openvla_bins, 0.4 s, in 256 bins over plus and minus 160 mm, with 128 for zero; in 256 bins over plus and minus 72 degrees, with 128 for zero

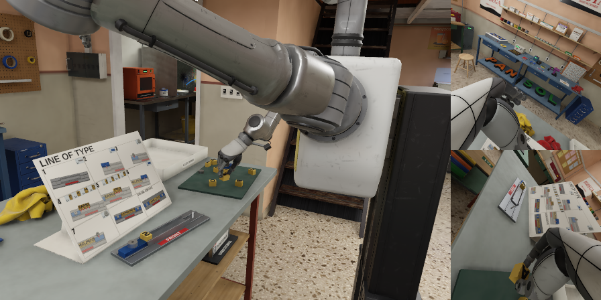R -1 95 1299, -26 82 52, -77 14 -62, 13, tips 15 31 134, 16 71 135, 7 48 68, -11 46 61. L -267 -281 777, -21 32 92, 95 -15 26, 104, tips 9 10 133, 25 -112 135, 6 -113 135, -11 -113 131. Base. Camera 542, 4 -96 -27

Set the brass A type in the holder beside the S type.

77 137 63 132 87 116 0 128 128 128 128 128 128 128 128 128 128 128 128 127 128 128 128 128 128 255 128 128 128 128 128 128 128 128 128 128 128 128 128 128 128
